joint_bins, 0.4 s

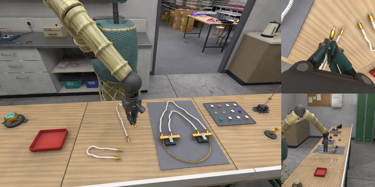R joints 142 19 21 110 -40 -47 -141, 696 -182 93, -3 -1 -100, -3 -100 1, 7. Torso joints 544. Base. Camera 1123 -371 625, -69 39 -61, 47 88 2

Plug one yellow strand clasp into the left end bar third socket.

153 137 135 121 144 90 116 0 129 128 128 128
